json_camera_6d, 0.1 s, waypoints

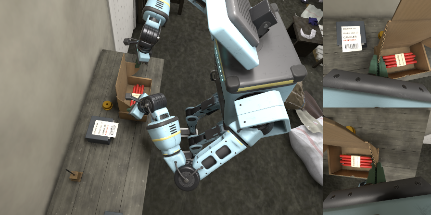R -128 -223 1040, -36 47 81, -20 -88 43, 2. L -150 8 947, -60 13 79, 43 -78 45, 2. Base. Camera 1022, 10 -45 -89
{"right": {"position": [-0.128, -0.223, 1.040], "rotation": [-0.913, 0.007, -0.407, -0.197, -0.883, 0.425], "gripper": 0.002}, "left": {"position": [-0.150, 0.008, 0.947], "rotation": [-0.677, -0.607, -0.416, 0.426, -0.785, 0.450], "gripper": 0.002}, "base": [0.000, 0.000, 0.000]}

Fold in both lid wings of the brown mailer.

{"right": {"position": [-0.125, -0.210, 1.034], "rotation": [-0.928, -0.186, -0.322, 0.018, -0.888, 0.459], "gripper": 0.004}, "left": {"position": [-0.144, -0.004, 0.954], "rotation": [-0.722, -0.467, -0.511, 0.225, -0.856, 0.465], "gripper": 0.004}, "base": [0.000, 0.000, 0.000]}
